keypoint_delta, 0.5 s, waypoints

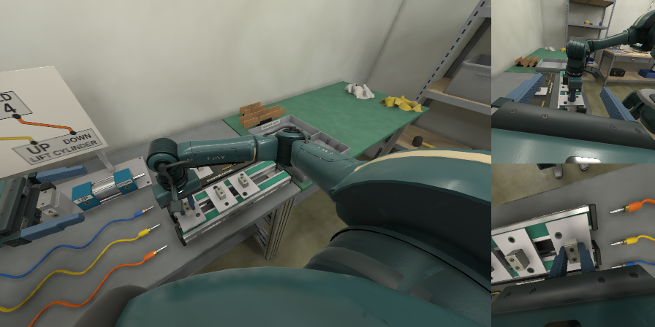R -176 454 285, 1 100 0, -83 1 -55, 21. L -337 278 210, 88 7 47, 46 14 -88, 110. Base. Camera 1393, 0 69 73, 100 0 0

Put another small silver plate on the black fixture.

R520470571498500479501500521 L500500500
